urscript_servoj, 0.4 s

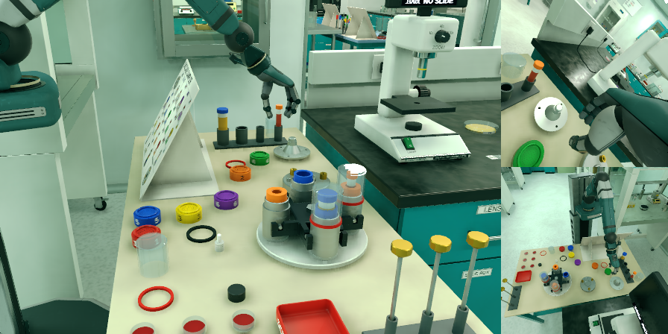R joints 14 44 92 7 -4, 695 -141 149, 0 -5 -100, 98 -18 1, 35, tips 15 22 124, 21 72 125, 4 72 125. Torso joints 643. Base. Camera 67 -1152 485, 43 81 -39, 88 -47 0
servoj([0.2375, 0.7650, 1.6046, 0.1171, -0.0750])
rq_move(162)
set_thumb([0.015, 0.022, 0.124])
set_index([0.021, 0.072, 0.125])
set_middle([0.004, 0.072, 0.125])
set_torso([0.643])
set_base([0.000, 0.000, 0.0000])

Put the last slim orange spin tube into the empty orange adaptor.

servoj([0.0987, 0.8554, 1.4195, 0.2132, -0.0310])
set_index([0.021, 0.072, 0.126])
